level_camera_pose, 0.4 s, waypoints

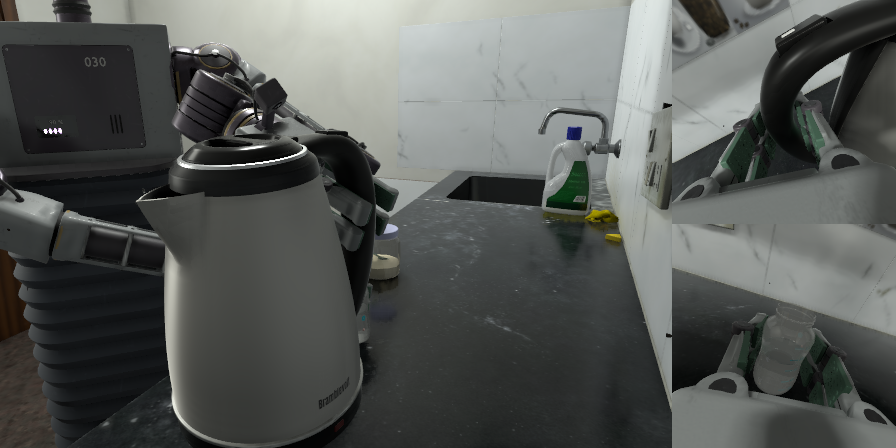R 18 323 635, 89 12 -44, -44 1 -90, 52. L 23 114 420, 73 40 -55, -63 8 -77, 32. Camera 377, -1 29 96, 100 3 0
R504581409589512456456501410052 L506528355573540445437508423032

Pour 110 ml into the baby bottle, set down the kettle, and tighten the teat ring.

R504581409589512456456501410042 L498543344572540443437503423022
